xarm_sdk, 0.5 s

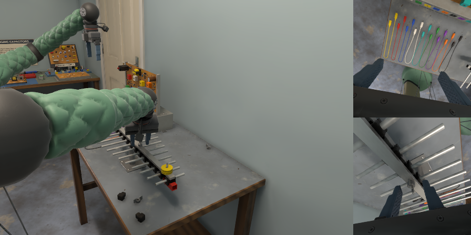R 698 3 141, -5 44 -90, -99 -10 0, 42. L 491 535 368, 0 0 -100, 47 -88 0, 110. Camera 674 -834 577, 17 91 -38, 98 -17 3
right.set_servo_cartesian([697.6, 3.0, 141.5, 179.9, 26.1, -84.1])
right.set_gripper_position(322)
left.set_servo_cartesian([491.4, 535.1, 367.7, -179.8, 0.0, 27.8])
left.set_gripper_position(850)

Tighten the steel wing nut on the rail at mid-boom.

right.set_servo_cartesian([698.7, 2.7, 146.5, 180.0, 17.8, -84.0])
right.set_gripper_position(323)
left.set_servo_cartesian([491.5, 534.9, 367.7, -179.8, 0.0, 27.7])
